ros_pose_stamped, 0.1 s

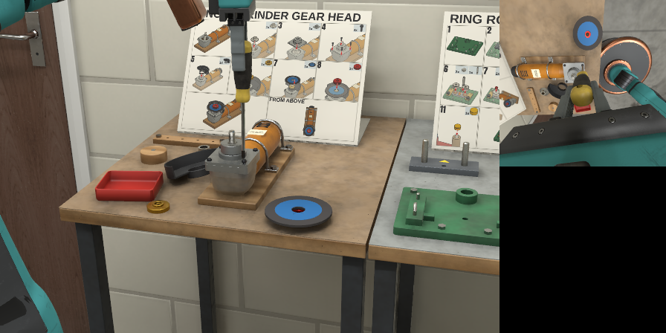R 332 -277 265, -1 0 -100, -100 5 1, 31. Camera -780 -347 532, 92 5 -38, 4 -100 -3
pose: {position: {x: 0.3321, y: -0.2768, z: 0.2651}, orientation: {x: 0.689, y: -0.725, z: -0.002, w: 0.003}}
gripper: {position: 0.0309}

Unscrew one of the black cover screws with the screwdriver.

pose: {position: {x: 0.3320, y: -0.2763, z: 0.2662}, orientation: {x: 0.466, y: -0.885, z: 0.000, w: -0.001}}
gripper: {position: 0.0216}
